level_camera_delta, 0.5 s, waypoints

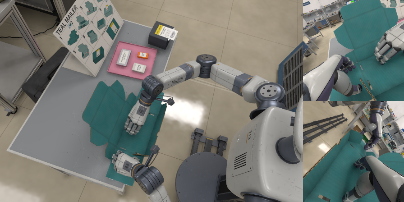R 5 979 367, -18 98 5, -33 -2 -94, 91, tips 14 -8 124, 19 99 125, 4 98 126, -12 100 122, -28 99 105. L -30 956 201, 6 94 34, 95 6 -31, 52, tips 16 -14 125, 21 -80 125, 4 -81 125, -12 -81 122, -27 -83 109. Base. Camera 994, 6 89 44, 100 -7 0

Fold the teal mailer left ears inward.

R500513502499499499485t501504501i501498500m500500500r500500500l500500500 L413501476500500500501t499500499l500500500 B500500500
